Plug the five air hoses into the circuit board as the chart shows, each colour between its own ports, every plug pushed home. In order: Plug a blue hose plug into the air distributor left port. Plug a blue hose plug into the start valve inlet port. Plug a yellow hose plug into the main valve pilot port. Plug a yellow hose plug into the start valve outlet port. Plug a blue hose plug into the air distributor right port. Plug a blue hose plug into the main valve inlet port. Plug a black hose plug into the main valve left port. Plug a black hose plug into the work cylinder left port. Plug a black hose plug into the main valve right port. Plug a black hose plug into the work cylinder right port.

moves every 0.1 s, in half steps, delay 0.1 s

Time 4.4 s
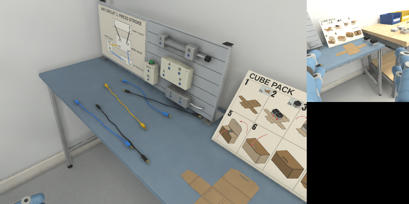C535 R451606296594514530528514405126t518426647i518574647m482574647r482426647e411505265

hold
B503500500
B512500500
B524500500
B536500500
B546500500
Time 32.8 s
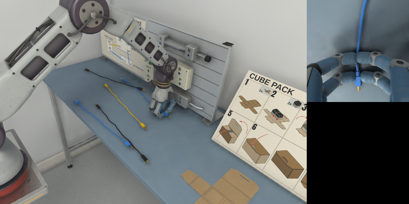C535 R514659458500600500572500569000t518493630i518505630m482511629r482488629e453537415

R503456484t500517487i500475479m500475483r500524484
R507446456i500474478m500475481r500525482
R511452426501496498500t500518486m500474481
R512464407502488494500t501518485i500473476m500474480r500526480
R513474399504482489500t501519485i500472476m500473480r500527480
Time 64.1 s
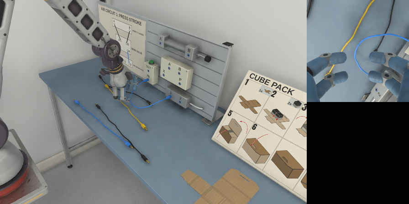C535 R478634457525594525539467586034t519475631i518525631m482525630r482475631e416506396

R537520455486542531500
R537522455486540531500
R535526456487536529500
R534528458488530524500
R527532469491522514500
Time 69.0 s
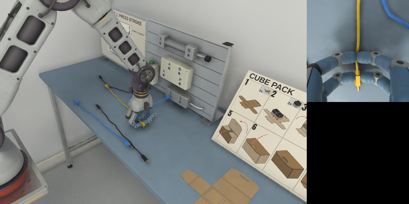C535 R490654437498600504584499555000t519492631i518505631m482511629r482488629e439518401

R467418473505466476500
R465426470507462471500
R463432470506462466500
R466438468504464466500
R467440471502464467500
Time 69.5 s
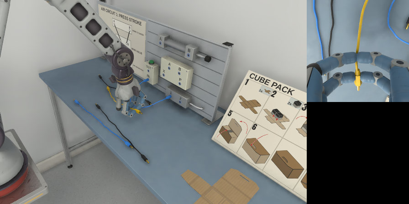C535 R482633430519597513560478577000t518493631i518505631m482511629r482488629e416503386

R472442476499462468500
R478442495496460472500
R490446518495456475500
R507468544491454481500
R523496562486454485500
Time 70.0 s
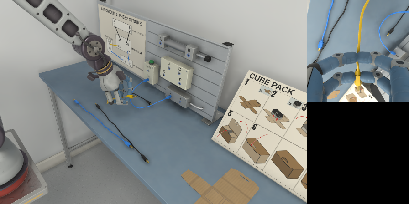C535 R477617428538589524519467592000t519493631i518505631m482511629r482488629e395497373

R533514569482454490500
R535516570481454494500i500468469
R534516567479458502500
R533514563474460511500
R531512560472462516500m500470475
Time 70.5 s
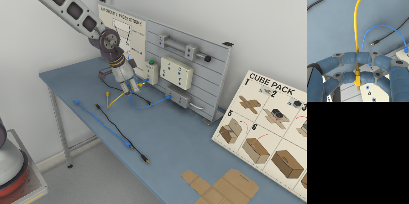C535 R484619444534590526479480596000t519493631i518504630m482511629r482488629e407500384

R530510560473466521500r500531475
R532510558472468523500
R536510559471468525500
R536510559476472522500t500523479i500469470
R535510557482476517500
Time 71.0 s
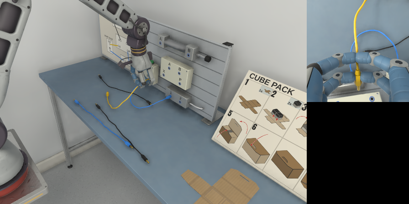C535 R493622462508600506447499585000t518493631i518503630m482511629r482488629e426512403

R534508546490482512500
R530508532496490505500
R518502516500496500500m500469475
R506500506
hold
